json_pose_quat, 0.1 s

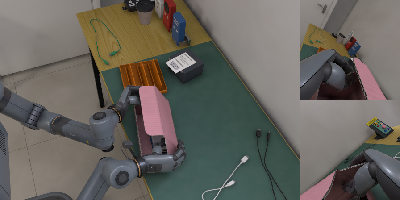R 637 -49 892, 62 72 -31, 76 -65 1, 25, tips 17 26 124, 25 67 124, 6 67 124, -14 68 121. L 616 157 897, 96 -2 -30, -1 -100 1, 0, tips 18 -40 123, 24 -55 125, 6 -54 124, -13 -53 121. Base. Camera 401 -571 1861, 17 58 -79, 96 -28 0
{"right": {"position": [0.637, -0.049, 0.892], "rotation": [0.245, -0.733, -0.342, -0.534], "gripper": 0.025, "thumb": [0.017, 0.026, 0.124], "index": [0.025, 0.067, 0.124], "middle": [0.006, 0.067, 0.124], "ring": [-0.014, 0.068, 0.121]}, "left": {"position": [0.616, 0.157, 0.897], "rotation": [0.007, 0.805, -0.004, 0.593], "gripper": 0.000, "thumb": [0.018, -0.040, 0.123], "index": [0.024, -0.055, 0.125], "middle": [0.006, -0.054, 0.124], "ring": [-0.013, -0.053, 0.121]}, "base": [0.000, 0.000, 0.000]}

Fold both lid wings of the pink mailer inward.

{"right": {"position": [0.633, -0.053, 0.881], "rotation": [0.246, -0.736, -0.340, -0.531], "gripper": 0.024, "thumb": [0.017, 0.026, 0.123], "index": [0.026, 0.067, 0.124], "middle": [0.006, 0.067, 0.125], "ring": [-0.014, 0.066, 0.121]}, "left": {"position": [0.611, 0.158, 0.884], "rotation": [0.007, 0.809, -0.005, 0.588], "thumb": [0.018, -0.046, 0.120], "index": [0.024, -0.051, 0.123], "middle": [0.006, -0.049, 0.122], "ring": [-0.013, -0.052, 0.120]}}
